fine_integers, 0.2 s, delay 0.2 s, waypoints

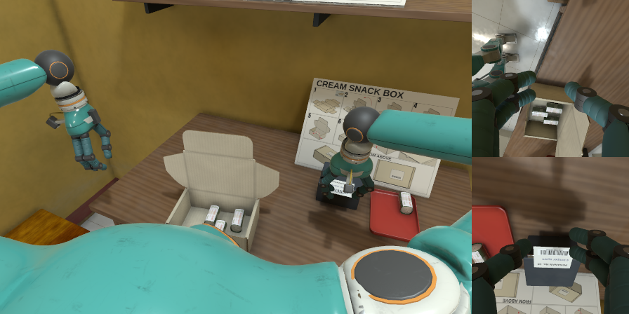R 474 -298 134, 23 -4 -97, 17 99 0, 42, tips 0 -30 145, 12 29 146, -12 29 146. L 447 301 231, -1 -14 -99, 100 0 -1, 32, tips 0 25 145, 12 -24 146, -12 -24 146. Base. Camera -119 -118 676, 80 12 -59, 12 -99 -4
47424,-29777,13438,2447,28993,-271,4178,0,-3004,14535,1152,2874,14642,-1151,2894,14631,44656,30141,23050,21473,21601,-1700,3183,0,2503,14511,1152,-2371,14635,-1151,-2408,14618,0,0,0

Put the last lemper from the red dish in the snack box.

50734,-38936,13399,1862,28929,-296,4161,0,-2947,14529,1152,2883,14636,-1151,2909,14628,44672,30141,23122,21475,21599,-1689,3240,0,2532,14518,1152,-2405,14643,-1151,-2439,14623,10,-56,6
